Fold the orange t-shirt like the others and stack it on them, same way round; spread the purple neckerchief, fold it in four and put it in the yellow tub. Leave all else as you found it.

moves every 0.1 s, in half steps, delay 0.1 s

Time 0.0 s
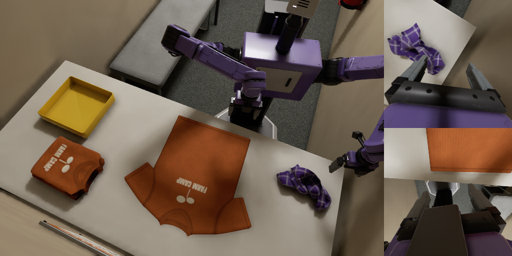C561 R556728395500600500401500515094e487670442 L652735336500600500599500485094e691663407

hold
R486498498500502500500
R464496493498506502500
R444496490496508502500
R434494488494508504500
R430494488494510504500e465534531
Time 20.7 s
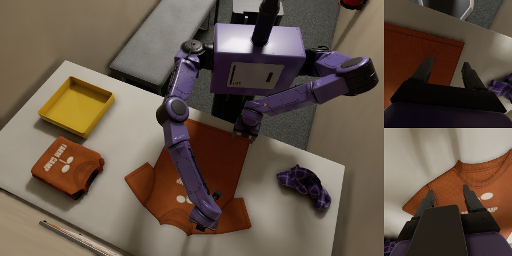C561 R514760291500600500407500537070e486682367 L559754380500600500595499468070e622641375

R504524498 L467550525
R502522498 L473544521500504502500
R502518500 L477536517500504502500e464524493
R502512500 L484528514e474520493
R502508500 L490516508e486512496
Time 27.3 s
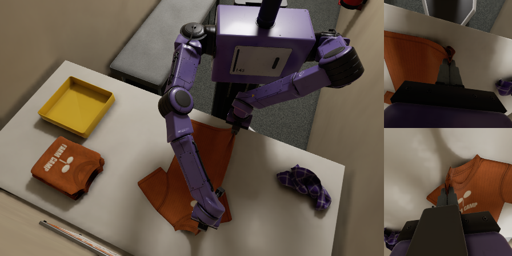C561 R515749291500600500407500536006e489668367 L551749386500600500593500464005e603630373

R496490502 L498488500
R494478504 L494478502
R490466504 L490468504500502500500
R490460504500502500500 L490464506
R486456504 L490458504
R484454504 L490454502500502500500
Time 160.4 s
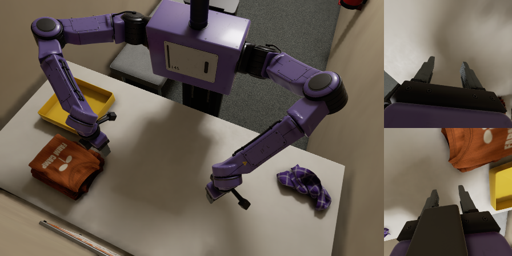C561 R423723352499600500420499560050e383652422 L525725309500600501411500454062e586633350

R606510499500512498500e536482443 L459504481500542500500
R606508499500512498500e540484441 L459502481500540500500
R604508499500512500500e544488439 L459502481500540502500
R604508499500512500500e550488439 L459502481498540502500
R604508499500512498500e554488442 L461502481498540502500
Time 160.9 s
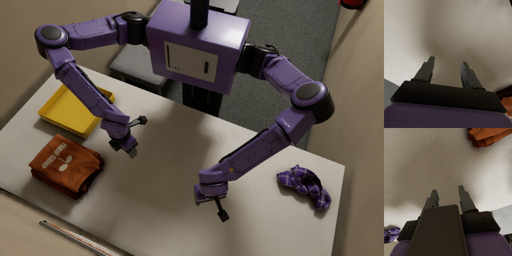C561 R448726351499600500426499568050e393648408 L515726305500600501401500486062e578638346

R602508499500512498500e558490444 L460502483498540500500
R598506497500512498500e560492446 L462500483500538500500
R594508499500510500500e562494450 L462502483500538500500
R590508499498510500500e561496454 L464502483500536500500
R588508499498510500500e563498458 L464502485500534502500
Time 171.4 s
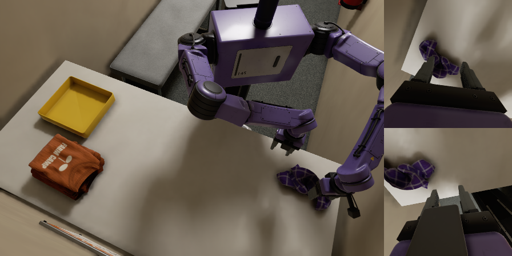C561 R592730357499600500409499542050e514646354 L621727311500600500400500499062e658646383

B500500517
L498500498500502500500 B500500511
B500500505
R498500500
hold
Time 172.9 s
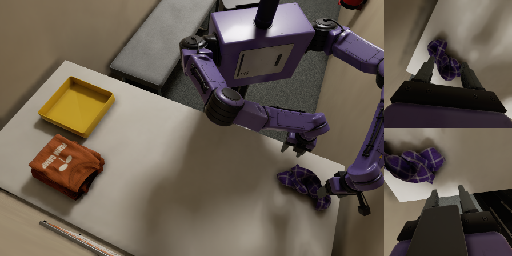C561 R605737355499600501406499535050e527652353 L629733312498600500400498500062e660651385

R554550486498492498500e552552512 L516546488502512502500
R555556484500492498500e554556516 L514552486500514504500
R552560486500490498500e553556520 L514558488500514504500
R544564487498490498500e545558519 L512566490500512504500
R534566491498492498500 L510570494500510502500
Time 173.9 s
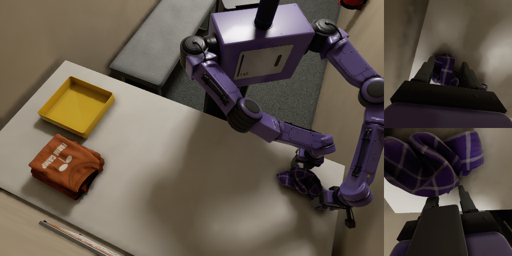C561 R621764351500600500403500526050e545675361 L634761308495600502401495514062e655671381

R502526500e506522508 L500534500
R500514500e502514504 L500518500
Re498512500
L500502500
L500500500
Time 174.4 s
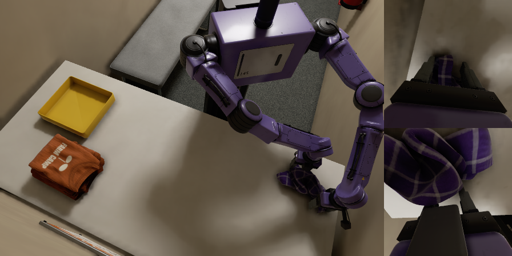C561 R621767351500600500403500526050e545678362 L634766308495600502401495514062e654674380

hold
hold
L500498500500500500487
hold
hold
L500500500
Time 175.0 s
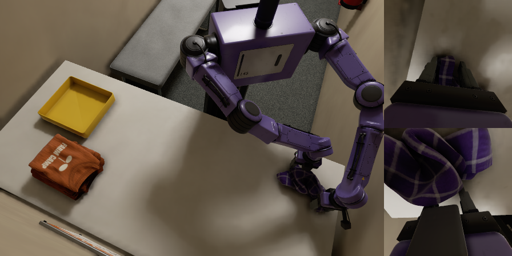C561 R621767351500600500403500526050e545678362 L634766308495600502401495514049e654674380

L500500500500500500487
hold
L500500500500500500490
L500500500500500500490
L500500500500500500496
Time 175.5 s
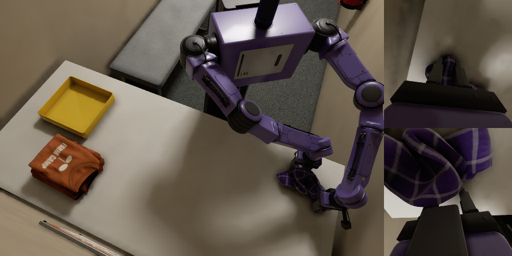C561 R621767351500600500403500526050e545678362 L634766308495600502401495514026e653674380

hold
hold
hold
L500500502500500500490
L500500502500500500490
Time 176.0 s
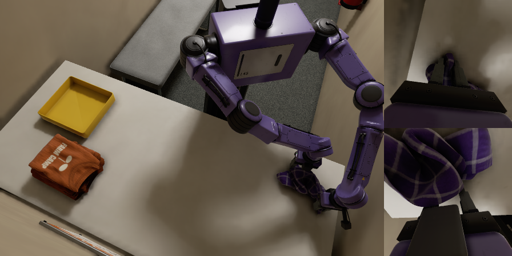C561 R621767351500600500403500526050e545678362 L634766308495600502401495514013e654674380

L500500500500500500494
L500498500500500500494
hold
hold
L500500500
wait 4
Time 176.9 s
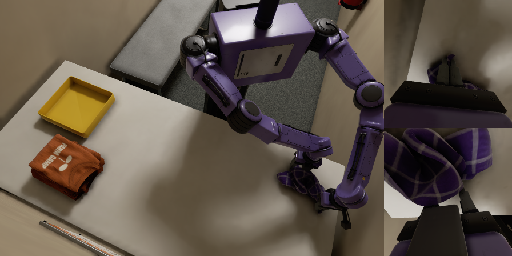C561 R621767351500600500403500526050e545678362 L634766308495600502401495514006e654674380

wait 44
R500502500
hold
R500504500
R500504500
R500504500
R500504500
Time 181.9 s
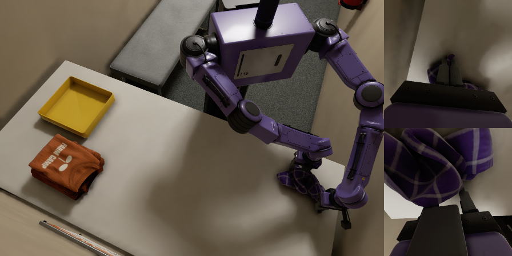C561 R621768351500600500403500526050e545679362 L634766308495600502401495514006e654674380

R500504500
R500504500500500500493
hold
hold
R500502500
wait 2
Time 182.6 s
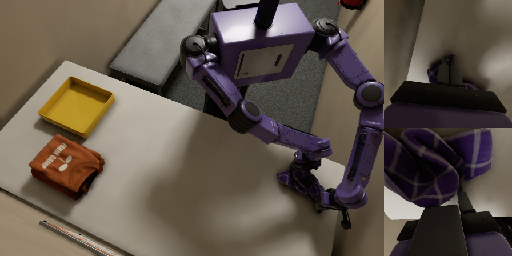C561 R621769351500600500403500526043e546679363 L634766308495600502401495514006e654674380

hold
R500504500
hold
hold
R500502500
hold
R500504500
hold
hold
R500502500
hold
R500504500
hold
hold
R500502500
hold
R500504500
hold
hold
R500502500
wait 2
R500504500
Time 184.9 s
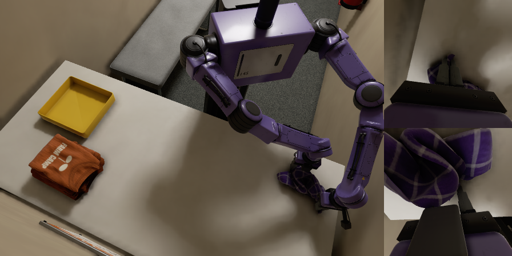C561 R621769351500600500403500526043e546679363 L634766308495600502401495514006e654674380

hold
hold
R500502500
hold
R500504500
hold
hold
R500502500
hold
R500504500
hold
hold
R500502500
hold
R500504500
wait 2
R500502500
hold
R500504500500500500490
R500504500500500500490
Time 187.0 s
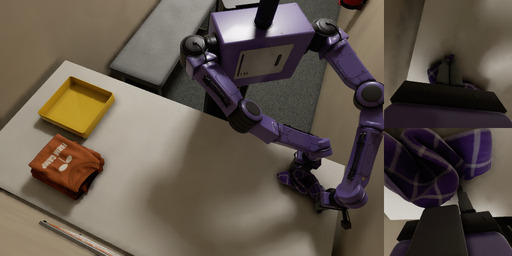C561 R621769351500600500403500526043e546679363 L634766308495600502401495514006e654674380

R500502502
hold
R500504500502500498492
hold
hold
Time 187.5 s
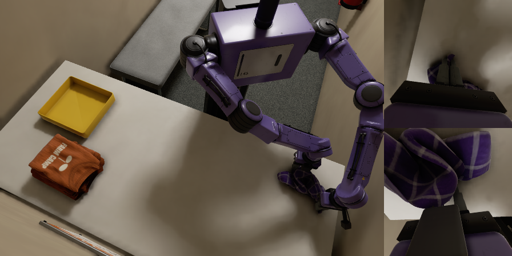C561 R621769351500600500403500526025e546679363 L634766308495600502401495514006e654674380

R500504500500500500503
R500502500500500500493
R500504500500500500490
R500504500500500500490
hold
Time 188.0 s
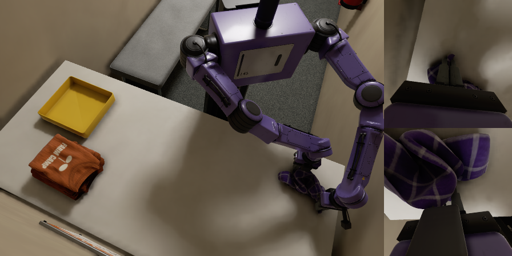C561 R621769351500600500403500526018e546679363 L634766308495600502401495514006e654674380

R500504500500500500491
R500504500500500500491
R500504500500500498495
hold
hold
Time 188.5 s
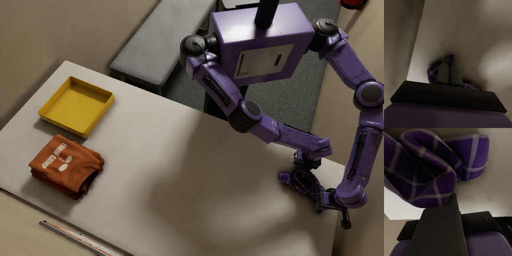C561 R621769351500600499403500526002e546679363 L634766308495600502401495514006e654674380

hold
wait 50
R494482500502492500500 L496480496498492498500
R488462502502486500500 L494460494498486496500
R478444503502482500500 L490444494498482496500
R470438507500484500500 L488440496500484496500e506464502
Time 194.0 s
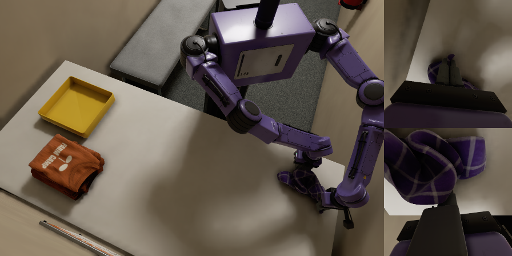C561 R619763351500600500402500519002e543674360 L633760307497600501400497507006e654669380

R466436507500486502500e459456473 L488438498500484496500
R466436505500486502500 L488440498500484496500
R468442503502482502500 L488444498498482496500
R468444503502476500500 L488448498500480498500
R466450501502472500500 L486452498500476498500
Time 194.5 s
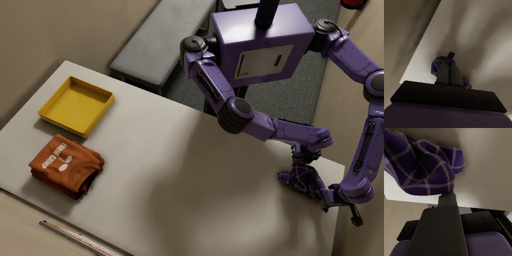C561 R612750352500600500400500507002e535666355 L631748307500600500400500495006e655662381

R462450497500468500500 L484454500500474500500
R456450491500466502500e450474485 L482452499500472500500
R450446487500464502500e442476484 L480450501500470500500
R444442484502464500500e434478484 L476446501500468500500
R439440480502462500500e430472488 L476444503502468500500
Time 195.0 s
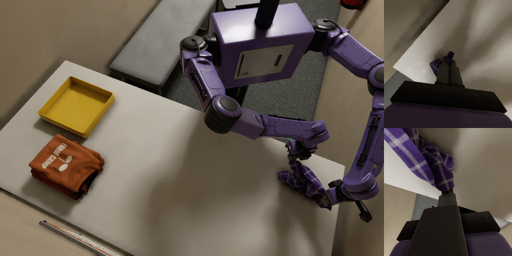C561 R601737350500600500403500477002e521657351 L626735307500600499405500470006e653652381

R435438478500464500500e428476490 L474442503502468500500
R433438476500464502500 L474442503500470500500
R433436474500464502500 L474440503500470500500
R433436472500462502500 L474440505500470500500
R435436472502462500500e430484504 L474440507500468500500e488468508
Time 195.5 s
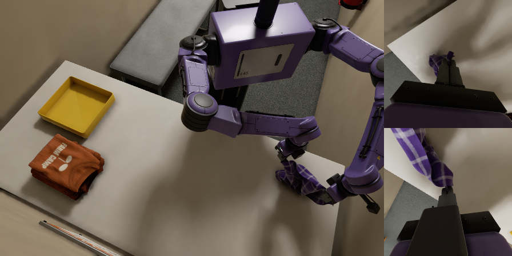C561 R586722345500600500414500449002e503651350 L620721307500600500415500447006e650643383

R435436472502462500500e436492506 L476440507500466500500
R439438470500462502500 L476442507502466500500
R441440468500462502500 L478442507502464500500
R445442468500462502500 L478444509500464500500
R445442468500462500500 L480444509500464500500
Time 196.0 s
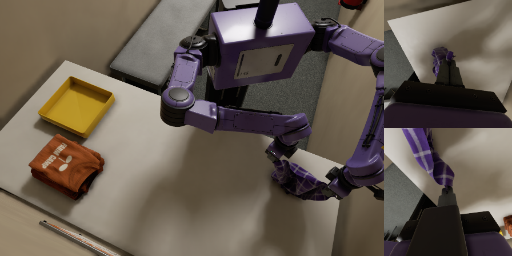C561 R571707338500600500434500425002e489648352 L614707309500600500434500425006e647635385

R447444468500464500500e456496513 L480444511500464500500
R447446468500464500500e462500511 L480446509500464500500
R447448466500464502500e466500511 L478448509500464500500
R449448464500466502500 L480448509502466500500
R451450465500466502500 L482450509502466502500
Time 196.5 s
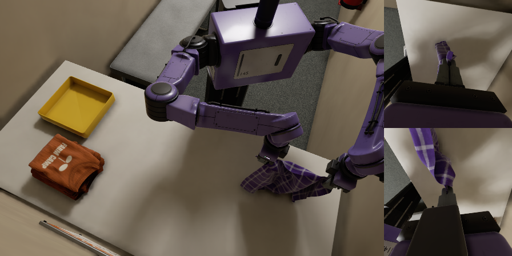C561 R560696331500600500456500410002e480647355 L610696311500600500456500410006e643629387

R453452467500468500500 L482452509500468500500
R455454467500468500500 L482454511500468500500
R457456467500470500500 L484454512500470500500
R459458467500472500500 L484456510500472500500
R461460467500472500500e490502504 L486458510500472500500
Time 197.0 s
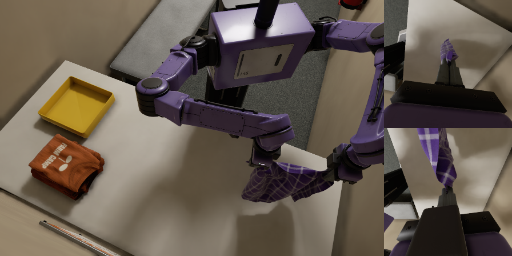C561 R548684322500600500483500401002e474645358 L605683314500600500483500401006e638621391

R463462469500474502500 L486462510502474500500
R467466471500476502500 L486464510502476500500
R479478481 L492478506500484500500
R490490492500494500500 L496490504
R498498498500498500500
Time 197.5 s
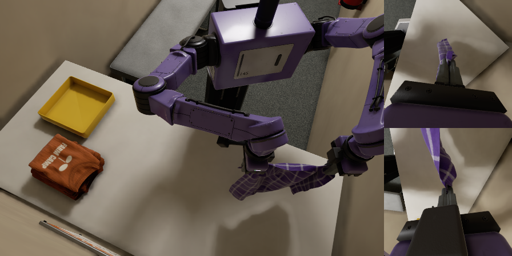C561 R541677317500600501498501400002e473645358 L603677315500600500499500400006e635618393

hold
hold
L500500500
hold
hold
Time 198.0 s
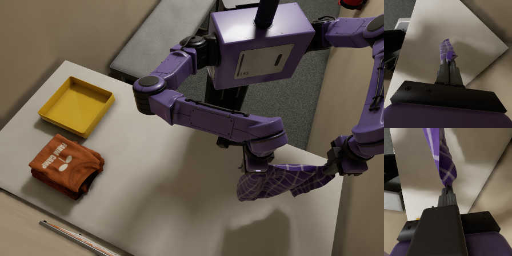C561 R541677316500600501499501400002e473645358 L603677315500600500499500400006e635618393

hold
hold
hold
hold
hold
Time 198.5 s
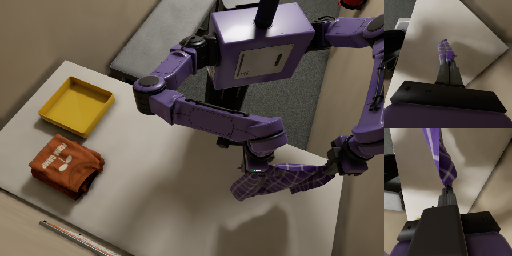C561 R542677316500600501499501400002e473645358 L603677315500600500499500400006e635618393

hold
hold
hold
hold
hold
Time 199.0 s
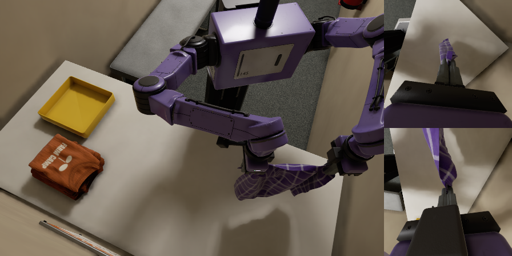C561 R542677316500600501499501400002e473645358 L603677315500600500499500400006e635618393

hold
hold
hold
hold
hold
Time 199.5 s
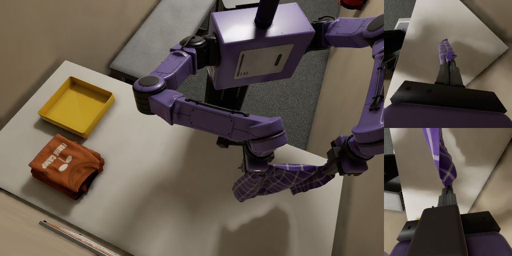C561 R542677316500600501499501400002e473645358 L603677315500600500499500400006e635618393

hold
hold
hold
hold
hold
hold
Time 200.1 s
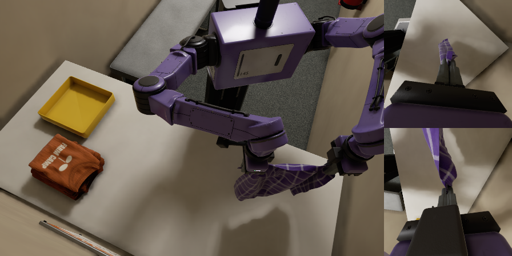C561 R542677316500600501499501400002e473645358 L603677315500600500499500400006e635618393

hold
hold
hold
hold
hold
hold
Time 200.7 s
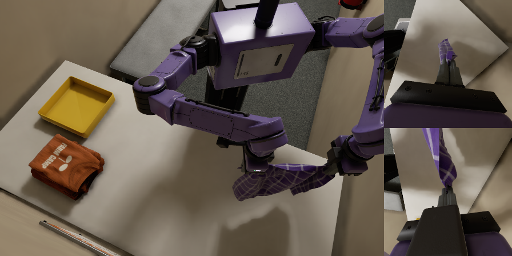C561 R542677316500600501499501400002e473645358 L603677315500600500499500400006e635618393

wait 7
R495502482492498500500 L498502484492500500500
R489504460484498500500 L495504466484498500500
R484508443478496499500 L491508452478496499500
R480508435474496499500e490532496 L490508444476496499500
R478508429472496497500 L490508440472496499500e494510490
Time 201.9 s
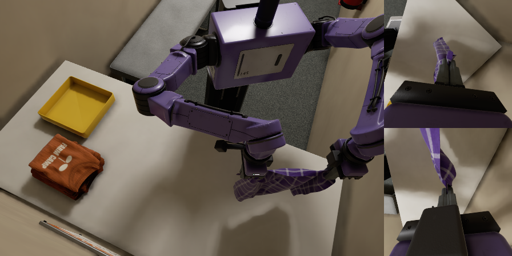C561 R540678311500600493500493400002e472647358 L602678310500600492500492400006e634619392

R478508425470496497500 L490508438470496499500
R478508423468494499500 L490508436468496499500
R478508423466494499500 L490508436468494499500
R478508423468494499500 L490508436468494499500
R478508423468496499500e488536502 L488506436468496499500
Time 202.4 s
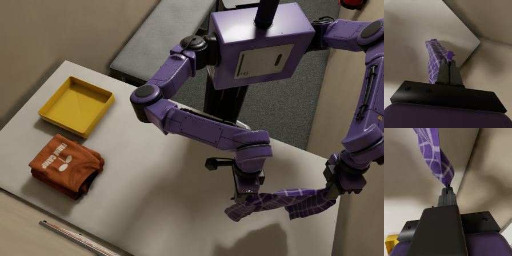C561 R535680293502595469504469405002e470655357 L600680296502595469503469405006e631621390

R478506427470496499500 L490506438470496499500
R480506431470496497500 L492506442472496499500
R482504437472496497500 L494506448474496499500
R486502446476496499500 L491504456476496499500
R491502466 L495500472
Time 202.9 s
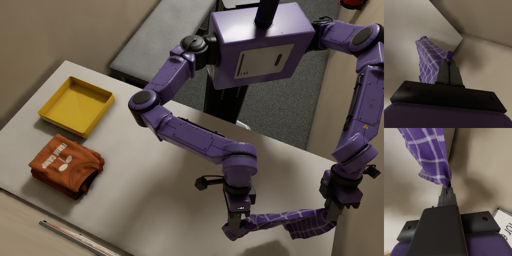C561 R529682275504585447506447416002e468662358 L597682281504585447506447415006e625624387

R496500486492498500500 L498500488
L502500496498500500500
L502500500
hold
hold
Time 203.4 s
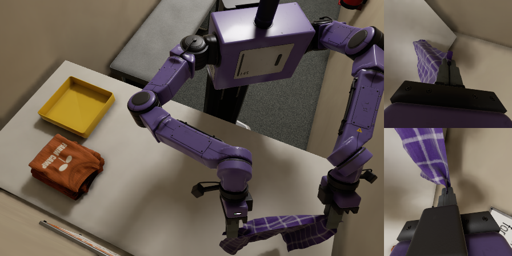C561 R528682272505582443507442419002e467662358 L597682278505582443507443418006e624625387

hold
hold
hold
hold
hold
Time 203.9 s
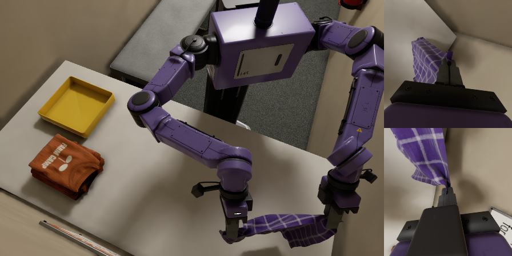C561 R528682272505582443507442419002e467662358 L597682278505582443507443418006e624625387

hold
hold
hold
hold
hold
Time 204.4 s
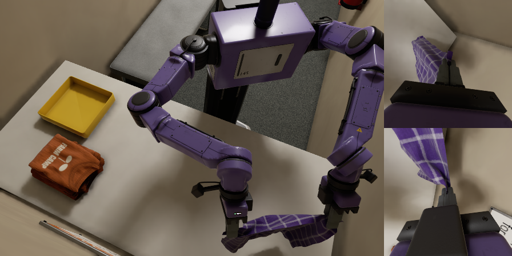C561 R528682272505582443507442419002e467662358 L597682278505582443507443418006e624625387

hold
hold
hold
hold
hold
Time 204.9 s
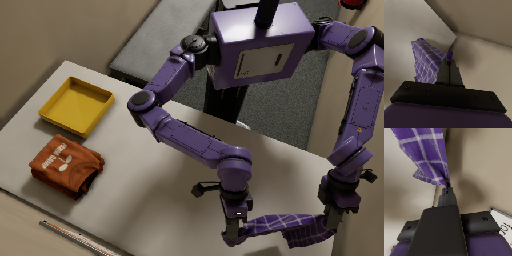C561 R528682272505582443507442419002e467662358 L597682278505582443507443418006e624625387

hold
hold
hold
hold
hold
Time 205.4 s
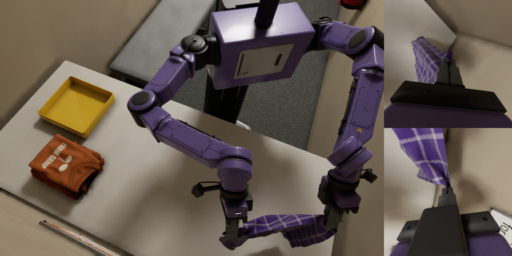C561 R528682272505582443507442419002e467662358 L597682278505582443507443418006e624625387

hold
hold
hold
hold
hold
hold
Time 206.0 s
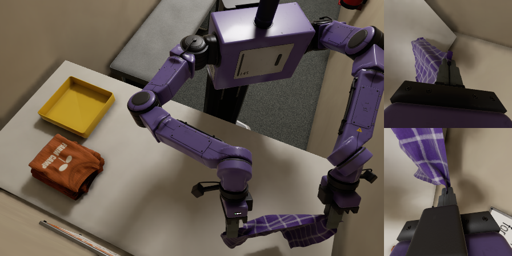C561 R528682272505582443507442419002e467662358 L597682278505582443507443418006e624625387

hold
hold
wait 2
Le508506498
Le520512495
Le530518491
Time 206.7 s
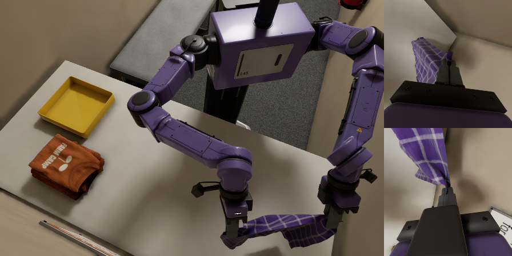C561 R528682272505582443507442419002e467662358 L597682278505582443507443418006e625625386

Le532520489
R500508508504500500500 L502508508502500500500
R497520520508500500500 L499518520506500500500e520506499
R495530532510500500500 L497528532508500500500
R493536538510500500500 L497534538508500500500
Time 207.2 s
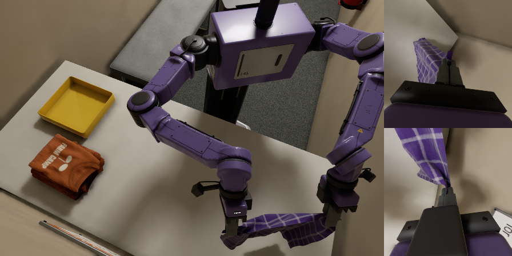C561 R528685275505584446508446416002e466663359 L596685281505584446507446416006e632628385

R495540538508500500500e480518511 L499538540508498500500
R497542540508500500500 L499542542508498502500
R497544540508500500500 L501544542508498502500
R497546540 L501546542
R499546542506498502500 L499548544506500500500
